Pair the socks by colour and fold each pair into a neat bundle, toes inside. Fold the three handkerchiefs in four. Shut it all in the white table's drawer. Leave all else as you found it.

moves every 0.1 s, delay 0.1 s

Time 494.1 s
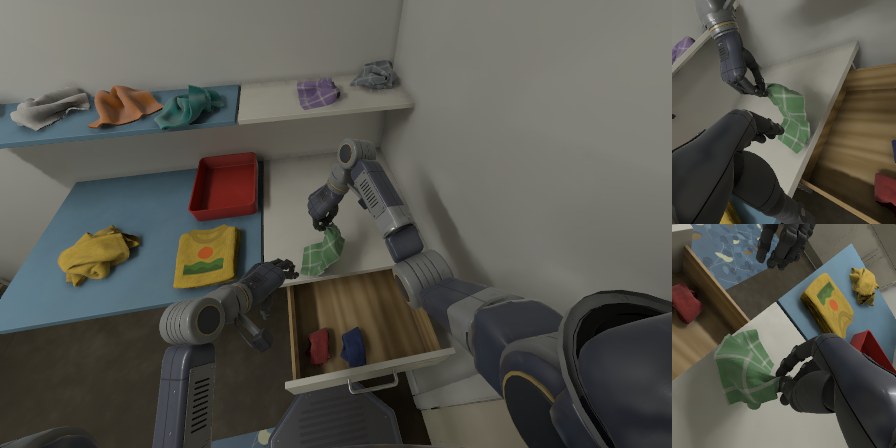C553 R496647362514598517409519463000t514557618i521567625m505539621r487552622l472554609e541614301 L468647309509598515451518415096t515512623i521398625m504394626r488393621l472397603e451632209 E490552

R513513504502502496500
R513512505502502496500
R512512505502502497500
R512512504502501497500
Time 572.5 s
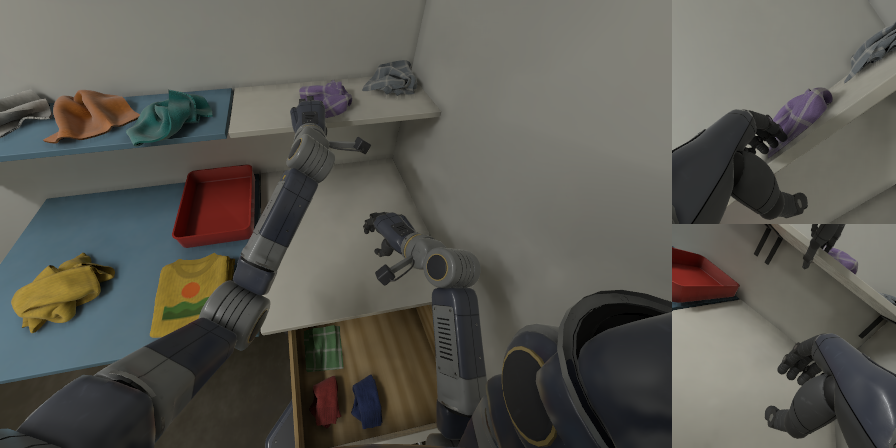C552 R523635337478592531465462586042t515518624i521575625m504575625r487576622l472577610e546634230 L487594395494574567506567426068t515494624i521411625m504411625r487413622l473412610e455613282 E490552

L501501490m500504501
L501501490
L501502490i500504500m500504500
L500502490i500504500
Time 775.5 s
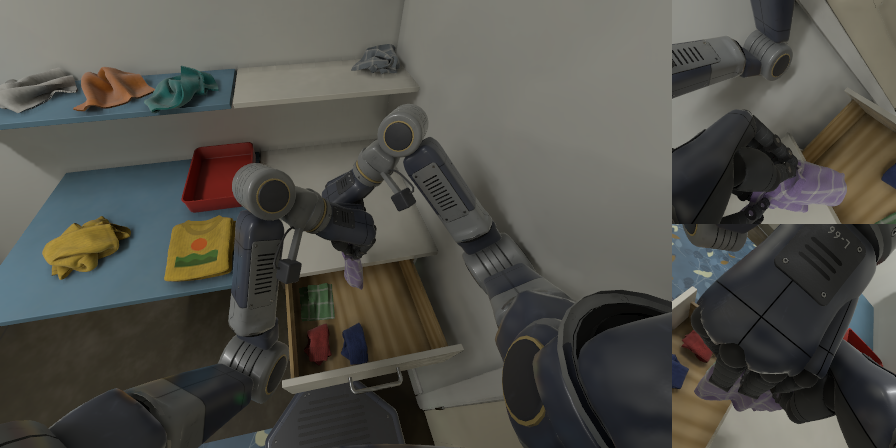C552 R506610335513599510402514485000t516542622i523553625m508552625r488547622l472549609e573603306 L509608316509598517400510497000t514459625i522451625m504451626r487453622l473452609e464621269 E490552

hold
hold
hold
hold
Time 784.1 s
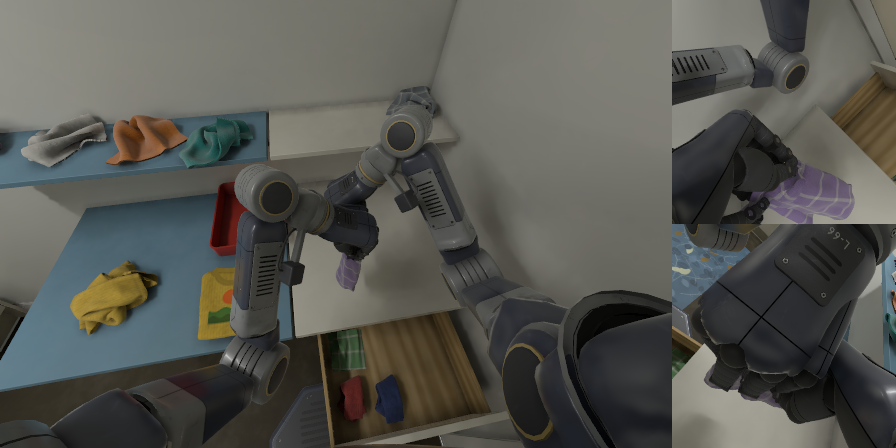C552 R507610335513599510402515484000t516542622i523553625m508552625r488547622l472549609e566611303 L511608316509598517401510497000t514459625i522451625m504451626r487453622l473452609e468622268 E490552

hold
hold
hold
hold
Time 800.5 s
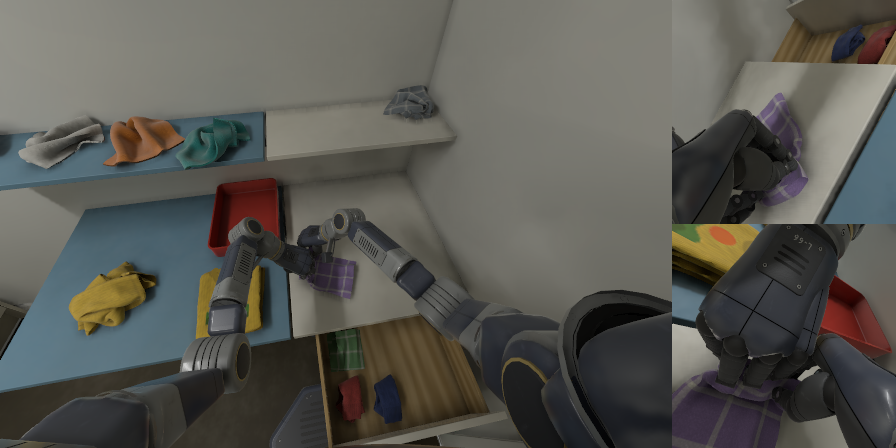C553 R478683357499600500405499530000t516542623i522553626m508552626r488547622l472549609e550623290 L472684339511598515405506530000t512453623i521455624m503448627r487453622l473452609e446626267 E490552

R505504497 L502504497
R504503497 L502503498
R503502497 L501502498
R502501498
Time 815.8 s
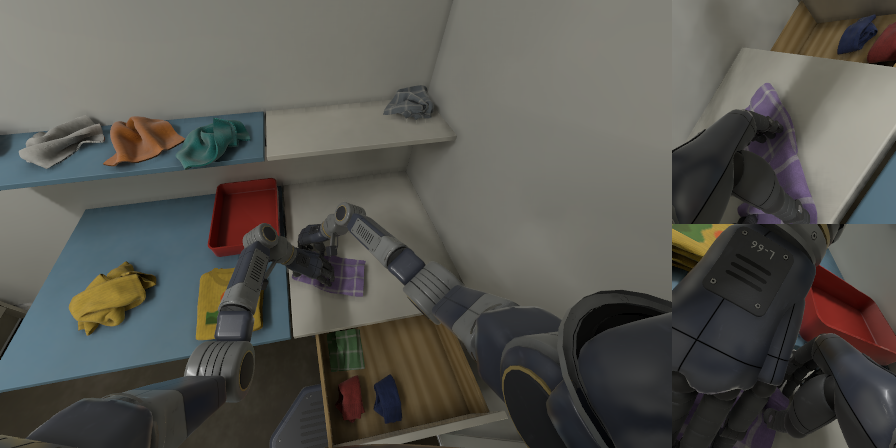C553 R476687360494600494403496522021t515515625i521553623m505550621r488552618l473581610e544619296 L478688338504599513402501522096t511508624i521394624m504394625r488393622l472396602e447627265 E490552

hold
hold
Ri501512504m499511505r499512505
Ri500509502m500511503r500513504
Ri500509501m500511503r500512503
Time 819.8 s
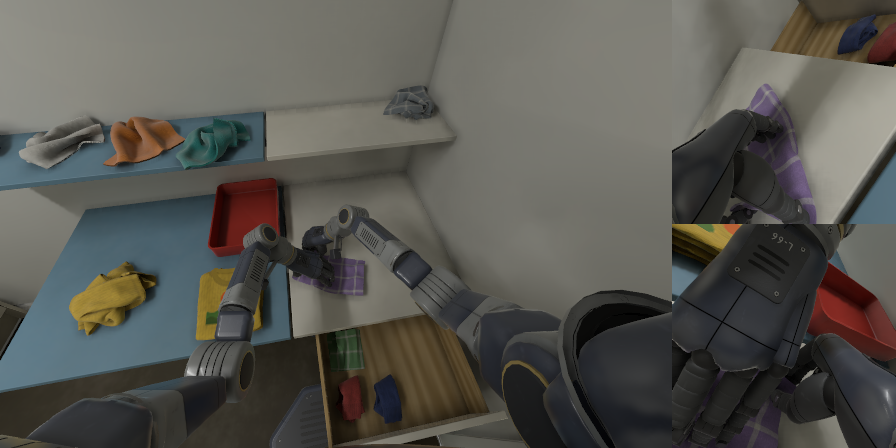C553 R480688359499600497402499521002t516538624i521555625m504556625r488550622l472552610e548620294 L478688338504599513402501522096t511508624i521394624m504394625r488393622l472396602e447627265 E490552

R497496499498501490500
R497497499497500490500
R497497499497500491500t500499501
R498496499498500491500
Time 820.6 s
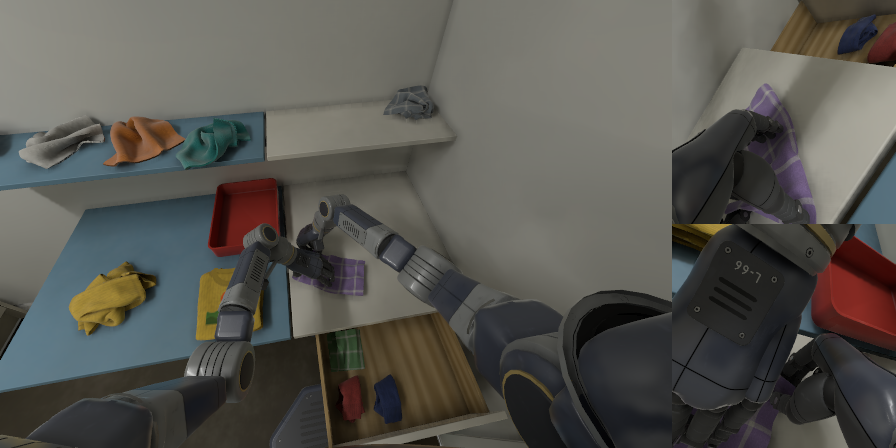C553 R480686359521597490405523521004t515536624i521554625m504555625r488550622l472551610e541613302 L479688338504599513402501522096t511508624i521394624m504394625r488393622l472396602e447627265 E490552

Rt499493500i500503500m500502501r500508500l500506500
Rt497477500r500508500l500507500
Rt494464500r500508500l500508500
Rt495468500m500501500r500504500l500510500
Rt496477498l501511500
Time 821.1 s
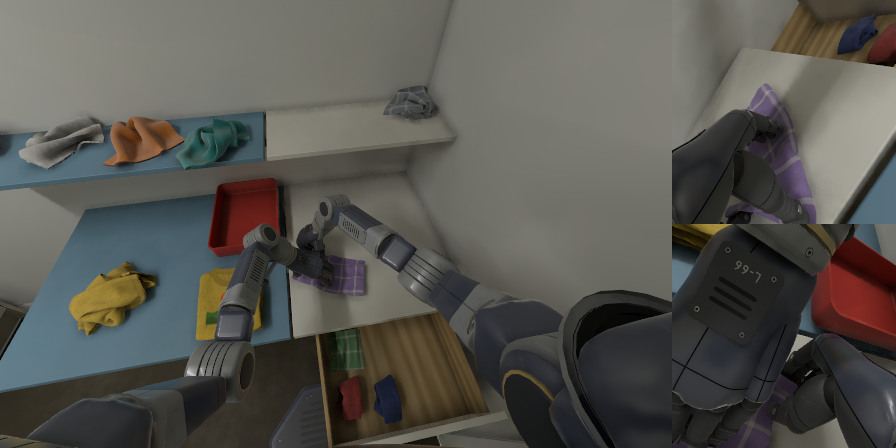C553 R480686359521597490405523521025t512517625i521557625m504556626r488557622l472558610e541613302 L479688338504599513402501522096t511508624i521394624m504394625r488393622l472396602e447627265 E490552

Rt497482497l501512500
Rt497483495l500512499
hold
Rt499493497
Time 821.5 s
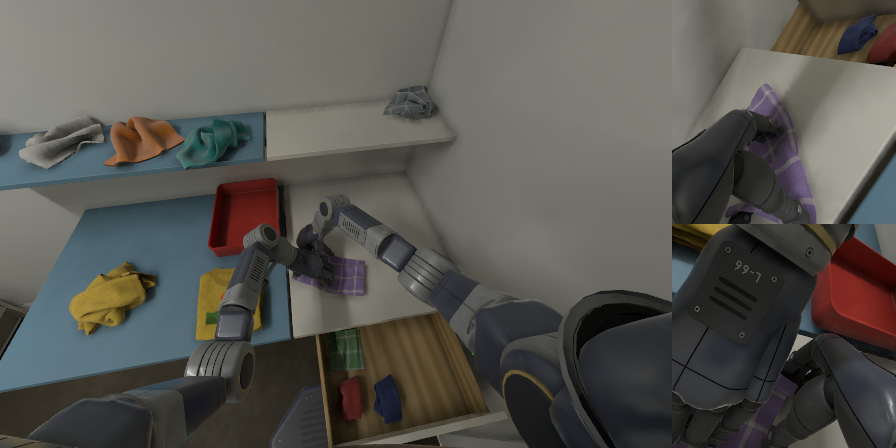C553 R480686359521597490405523521055t507487622i521557625m504557625r488559622l473572610e541613302 L478688338504599513402501522096t511508624i521394624m504394625r488393622l472396602e447627265 E490552

Rl500501500
hold
hold
R501499498
R502497497
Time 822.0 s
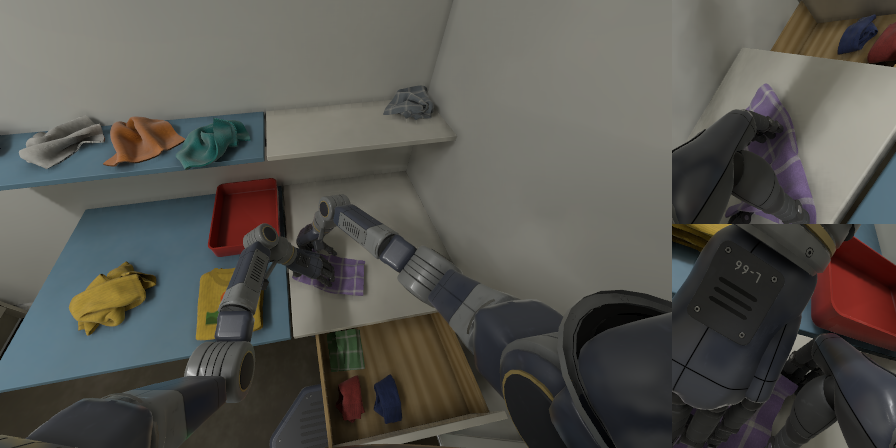C553 R480686359521597490405523521061t507481619i521557625m504557625r488559622l472576609e541613302 L478688338504599513402501522096t511508624i521394624m504394625r488393622l472396602e447627265 E490552

R504496497
R505495497
R505494496
R505494497
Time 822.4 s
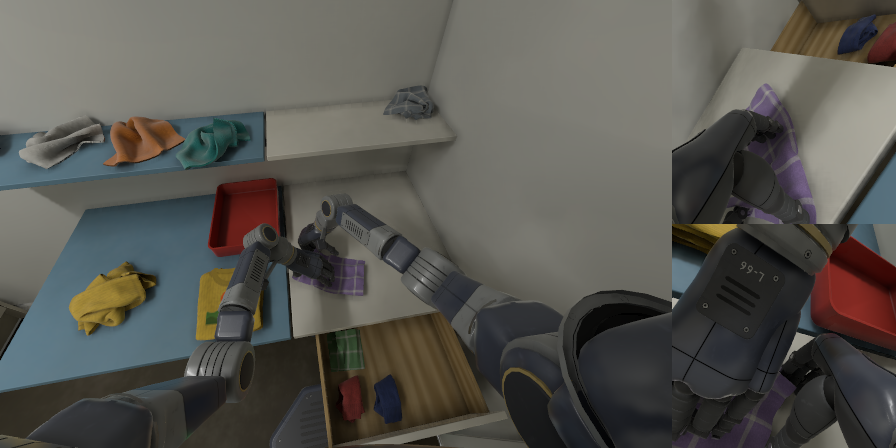C553 R482684359521597491405523521061t506481619i521557625m504557625r488559622l472576609e544614301 L479688338504599513402501522096t511508624i521394624m504394625r488393622l472396602e447627265 E490552

R505495497
R506495497
R507497497
R506498497
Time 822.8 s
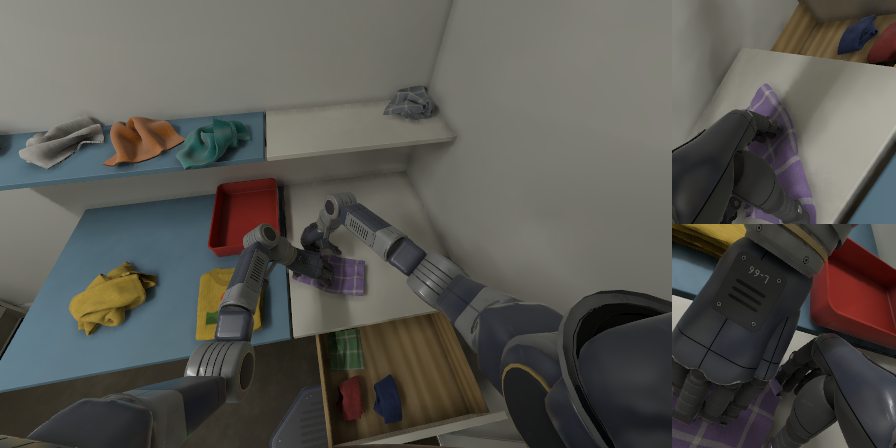C553 R484682358521597490405523522061t506481619i521557625m504557625r488559622l472576609e546615300 L478688338504599513402501522096t511508624i521394624m504394625r488393622l472396602e447627265 E490552

R506500497
R506500497
R506500497
R505499498
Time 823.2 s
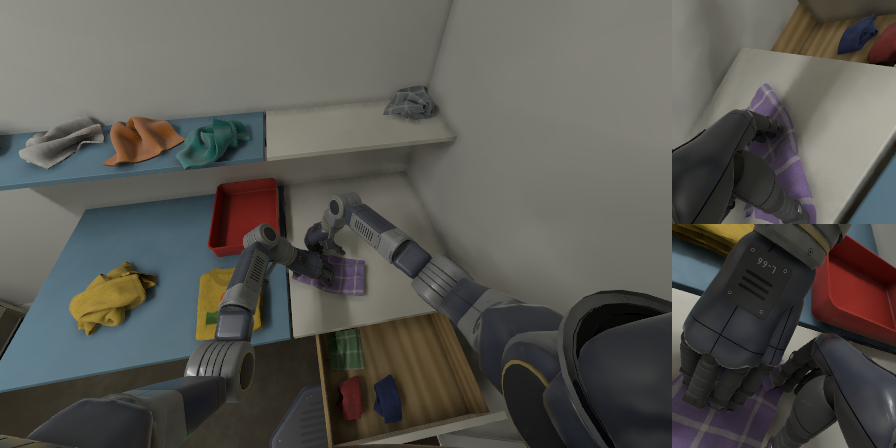C553 R487682357521597490405523521061t506481619i521557625m504557625r488559622l472576609e549616299 L478688338504599513402501522096t511508624i521394624m504394625r488393622l472396602e447627265 E490552

hold
hold
hold
R499501498500502501500
R498502498501503502500
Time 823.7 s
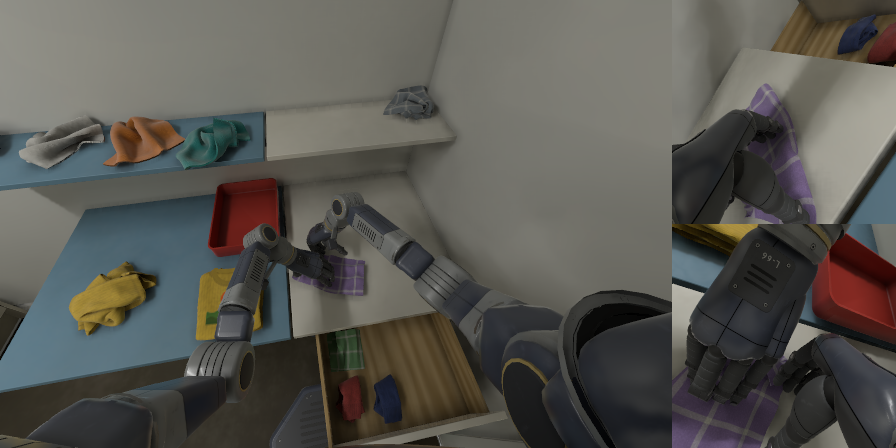C553 R489682357521597490405523521061t506481619i521557625m504557625r488559622l472576609e549617298 L478688338504599513402501522096t511508624i521394624m504394625r488393622l472396602e447627265 E490552

R498504499502504503500
R498505499502505504500
R498505499502505504500
R498506499502504503500
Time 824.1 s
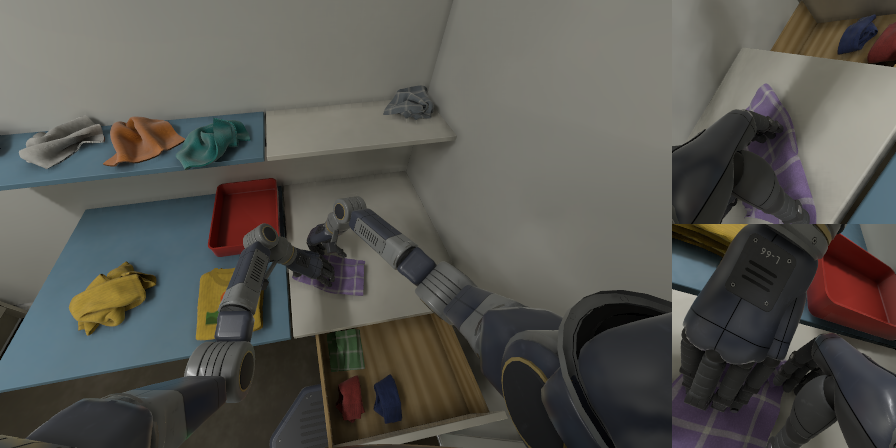C553 R488683357517598491405519527061t506481619i521557625m504557625r488559622l472576609e550619295 L478688338504599513402501522096t511508624i521394624m504394625r488393622l472396602e447627265 E490552

R498506499501503502500
R498506499
R498505499
R498503499
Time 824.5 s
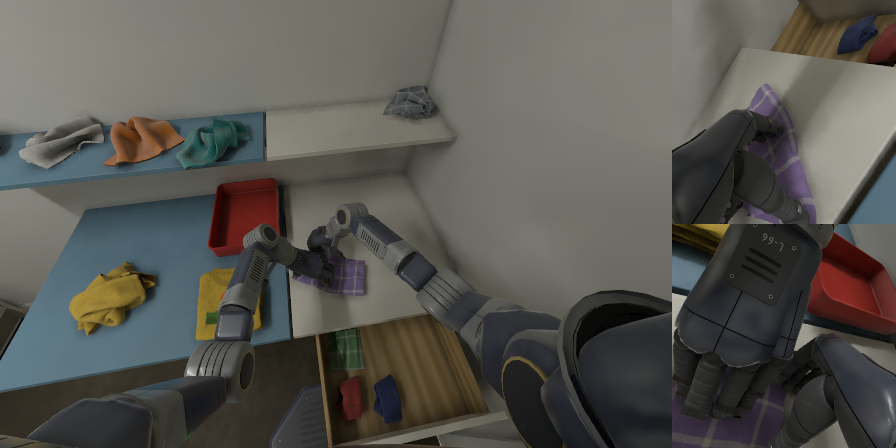C553 R487686357513599492406514532061t506481619i521557625m504557625r488559622l472576609e550620294 L478688338504599513402501522096t511508624i521394624m504394625r488393622l472396602e447627265 E490552

hold
hold
L499501499
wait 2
R499497499
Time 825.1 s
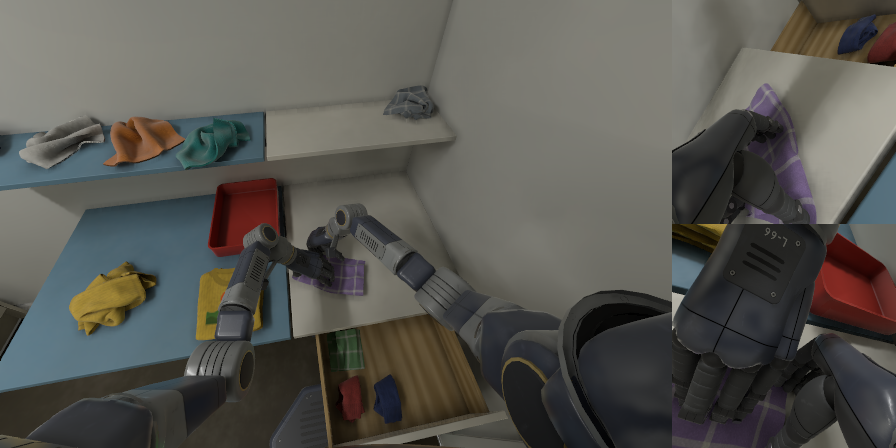C553 R487687358512599492406514532061t506481619i521555625m504557625r488559622l472576609e550620294 L478688338504599513402501522096t511508624i521394624m504394625r488393622l472396602e447627265 E490552

R499493499
R498489499
R497486500
R498485501500499500500
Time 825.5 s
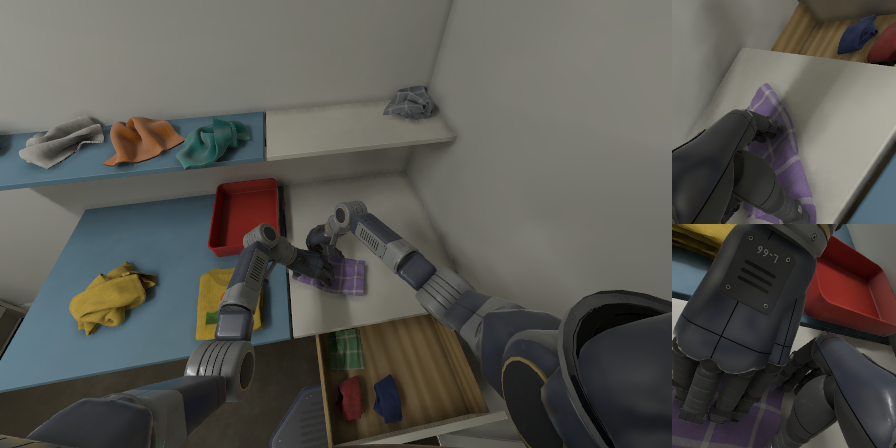C553 R486684358512599492406514532061t506481619i521557625m504557625r488559622l472576609e550620294 L478688338504599513402501522096t511508624i521394624m504394625r488393622l472396602e447627265 E490552

R499486502500499501500
R499486504500498503500
R499486506499498503500
R500487508499498503500
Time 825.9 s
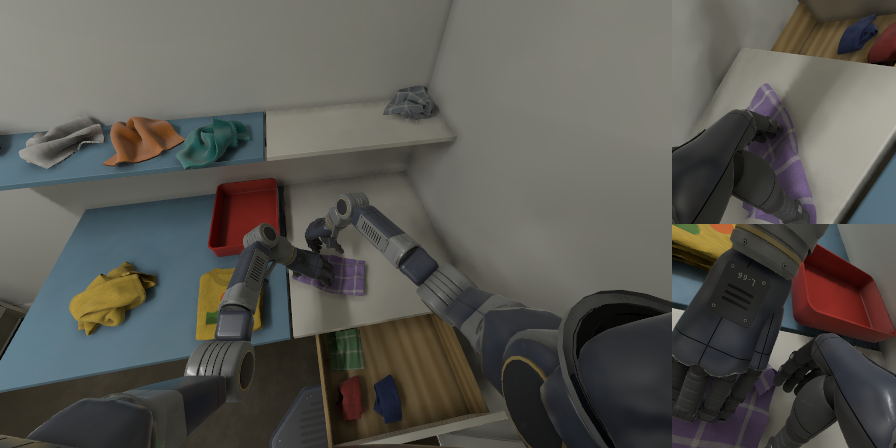C553 R486678359510599492406512530061t506481619i521557625m504557625r488559622l472576609e551619295 L478688338504599513402501522096t511508624i521394624m504394625r488393622l472396602e447627265 E490552

R500488509499498503500
R501489511499498503500
R501491511499498503500
R501493510500498502500
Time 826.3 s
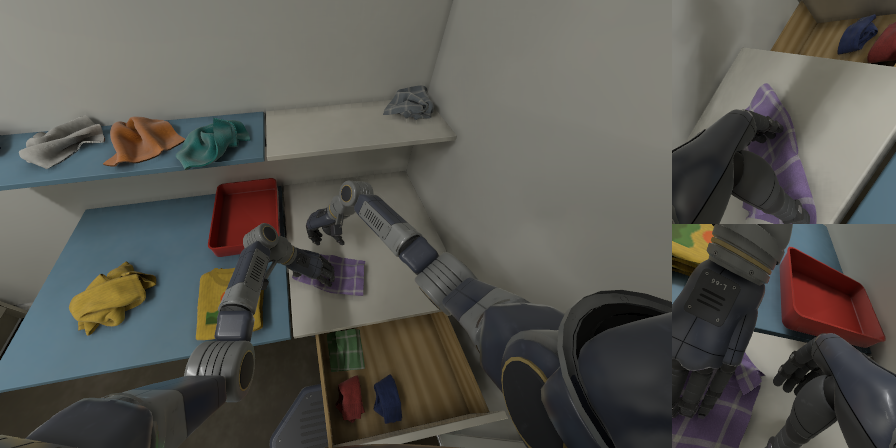C553 R486673365505599491404508527061t506481619i521557625m504557625r488559622l472576609e550616299 L478688338504599513402501522096t511508624i521394624m504394625r488393622l472396602e447627265 E490552

R501494507500499502500
R500496503
hold
hold
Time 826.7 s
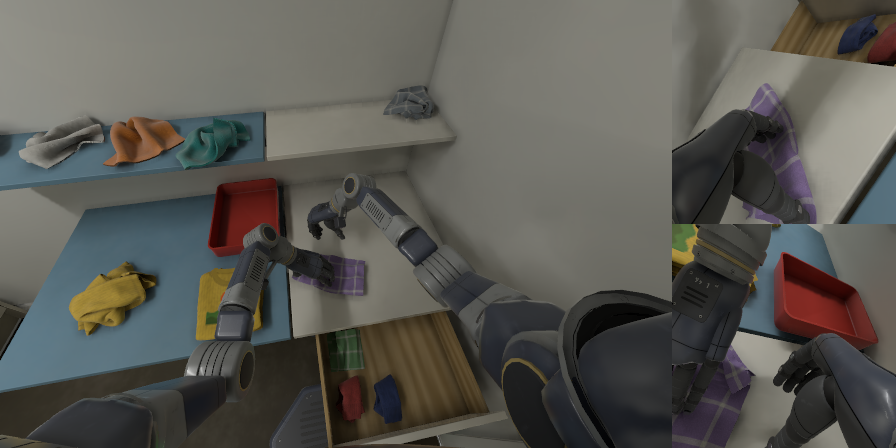C553 R486671368503599490403505526061t507481619i521557625m504557625r488559622l472576609e549613302 L478688338504599513402501522096t511508624i521394624m504394625r488393622l472396602e447627265 E490552

R500500498
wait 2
Rt501507503r500491496
Rt503517505
Rt503517504
Rt503515502
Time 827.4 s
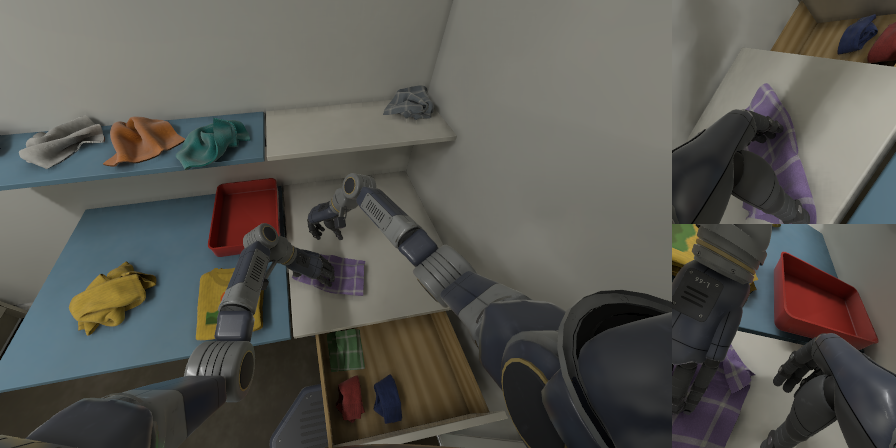C553 R486671368503599490404505526051t508491623i521557625m504557625r488551618l472576609e549613302 L478688338504599513402501522096t511508624i521394624m504394625r488393622l472396602e447627265 E490552

Rt502509500
Rt501505500
hold
hold
hold
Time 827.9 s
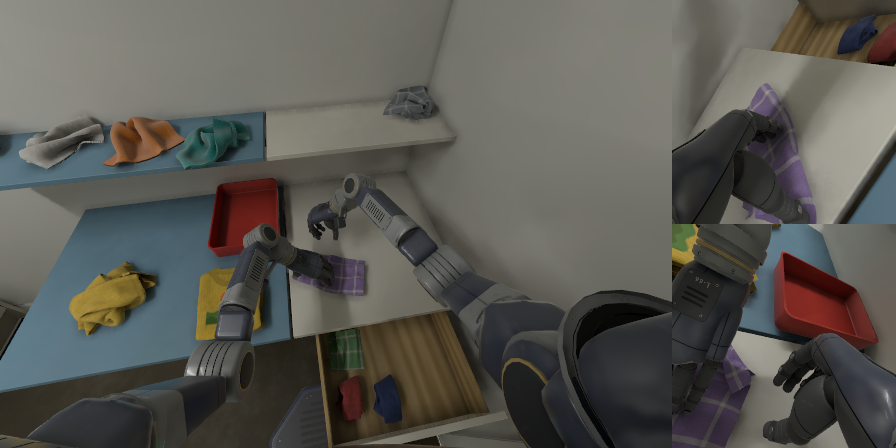C553 R486671368503599490404505526038t510504624i521557625m504557625r488550618l472576609e549613302 L478688338504599513402501522096t511508624i521394624m504394625r488393622l472396602e447627265 E490552

hold
R498502495501500500500
R496504491501500501500e503503497
R495507488501501502500e504506494
R495510486502501502500
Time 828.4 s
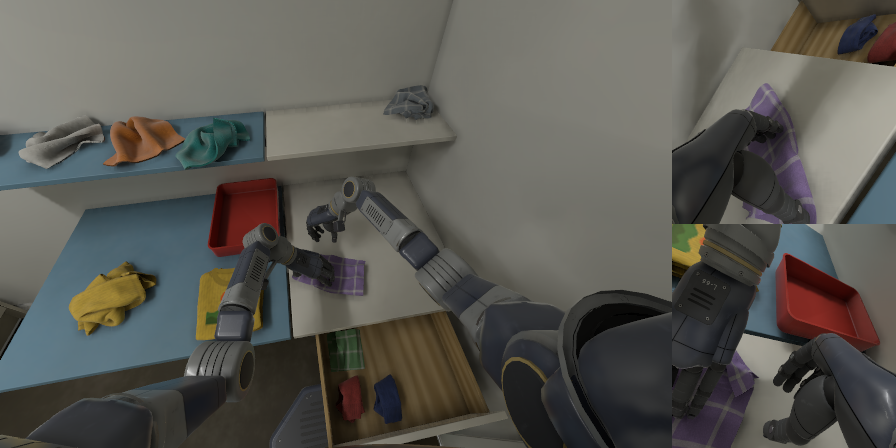C553 R485672366502600491404504526038t510504624i521557625m504557625r488550618l472576609e550614301 L478688338504599513402501522096t511508624i521394624m504394625r488393622l472396602e447627265 E490552

R495511486502501502500
R495512487502501503500
R496513488502501503500
R497513489502501502500
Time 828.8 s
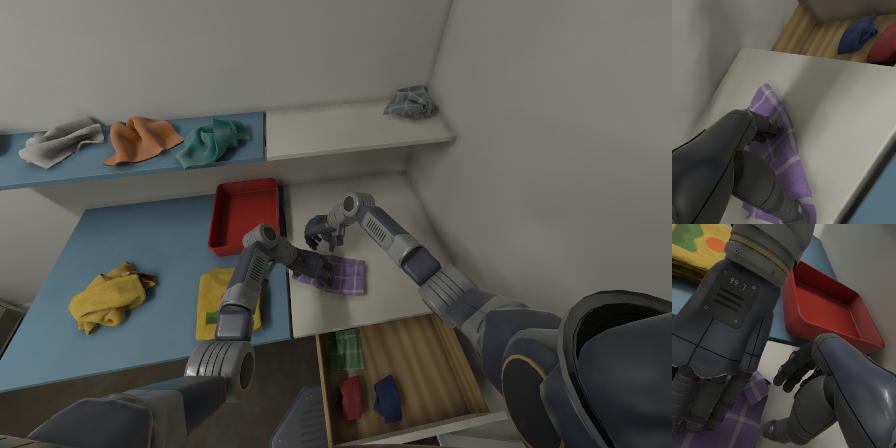C553 R483677360498600494404499528038t510504624i521557625m504557625r488550618l472576609e552619295 L478688338504599513402501522096t511508624i521394624m504394625r488393622l472396602e447627265 E490552

R497513491502501502500
R497514493
R498513494
R499509496
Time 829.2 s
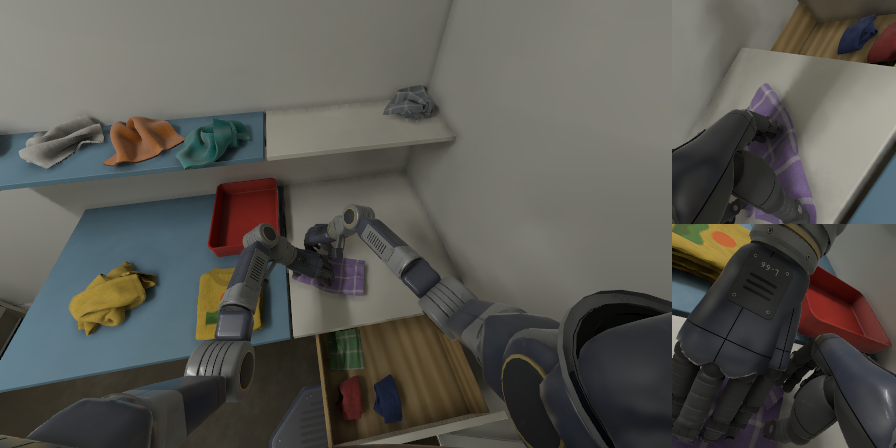C553 R482683358495600496404497529038t510504624i521557625m504557625r488550618l472576609e552623290 L478688338504599513402501522096t511508624i521394624m504394625r488393622l472396602e447627265 E490552

R500505497
hold
hold
hold
R499501499
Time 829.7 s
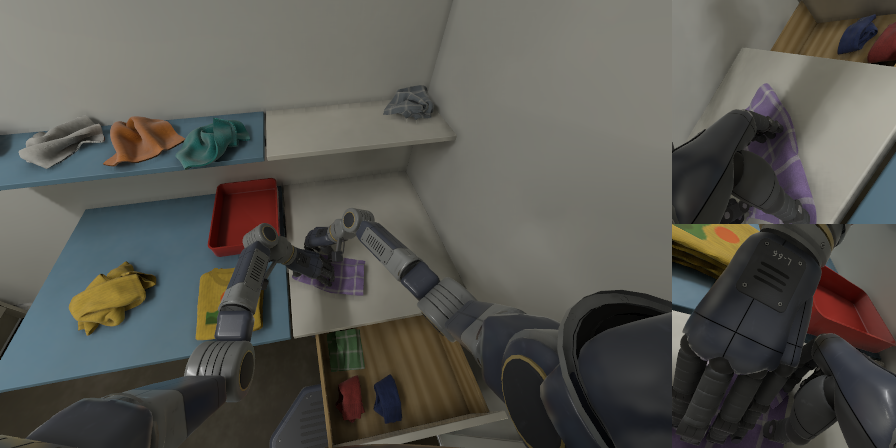C553 R482685357495600496404497529038t510504624i521557625m504557625r488550618l472576609e551623290 L478688338504599513402501522096t511508624i521394624m504394625r488393622l472396602e447627265 E490552

R499503499
R499503499
R499503498
R500502498
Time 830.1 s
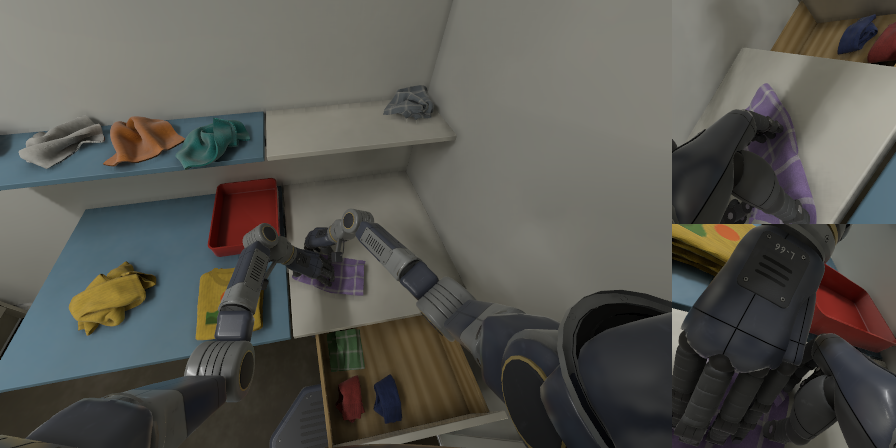C553 R482687357495600496404497529038t510504624i521557625m504557625r488550618l472576609e551623290 L478688338504599513402501522096t511508624i521394624m504394625r488393622l472396602e447627265 E490552

hold
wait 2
R499501498
R499502498
R499503498
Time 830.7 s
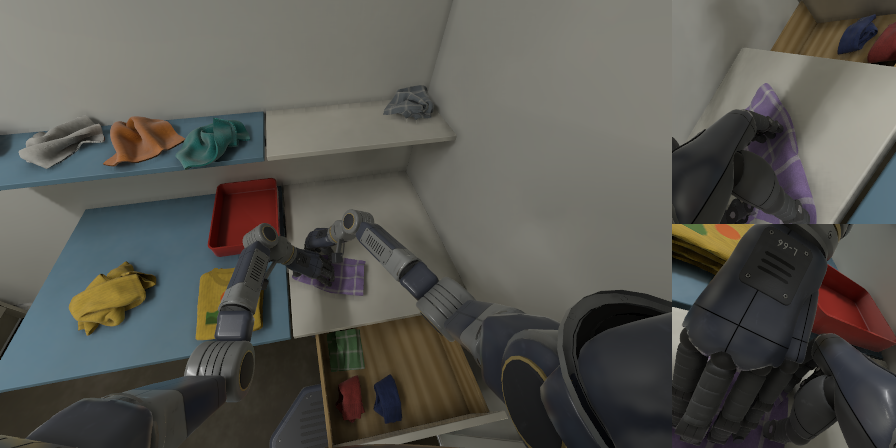C553 R482687357495600496404497529038t510504624i521557625m504557625r488550618l472576609e551623290 L478688338504599513402501522096t511508624i521394624m504394625r488393622l472396602e447627265 E490552

R500504498
hold
R500503498
hold
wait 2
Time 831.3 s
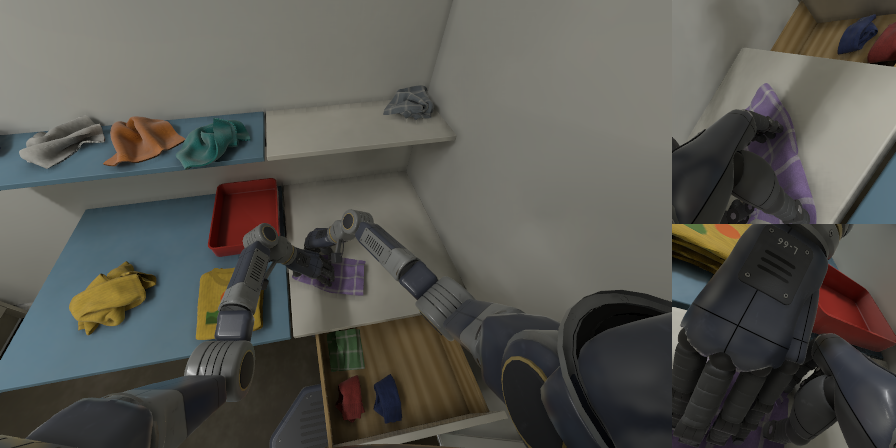C553 R482688357496600496404497529038t510503624i521557625m504556625r488550618l472576609e550623290 L478688338504599513402501522096t511508624i521394624m504394625r488393622l472396602e447627266 E490552

hold
Ri500508500m500509500
Rm500509499
Ri500508500m500509500
Ri500511501m500511501
Ri500512500m500512501
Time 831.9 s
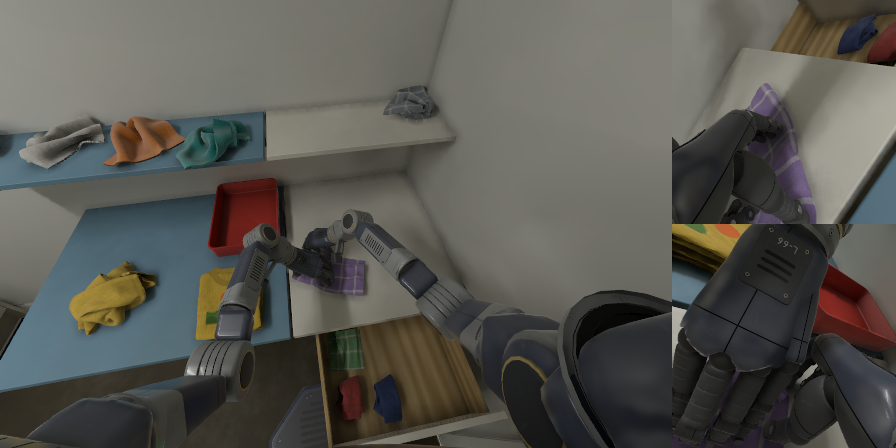C553 R482688357496600496404497529046t511503624i521564625m504564624r488550618l472576609e550623290 L478688338504599513402501522096t511508624i521394624m504394625r488393622l472396602e447627266 E490552

Ri500512500m500512501
Ri500509500m500509500
hold
hold
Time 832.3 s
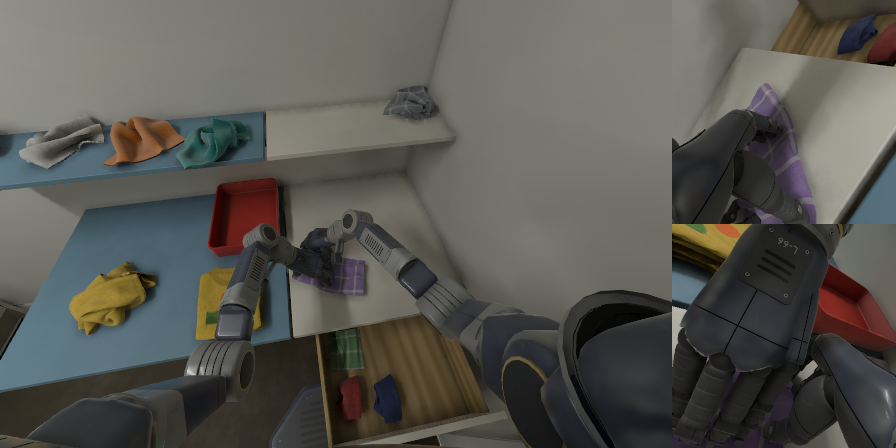C553 R482688357496600496404497529060t511503624i521578625m504578625r488550618l472576609e550623290 L478688338504599513402501522096t511508624i521394624m504394625r488393622l472396602e447627266 E490552

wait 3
R500503498500500500500
R500503498499500499500
hold
R500503498
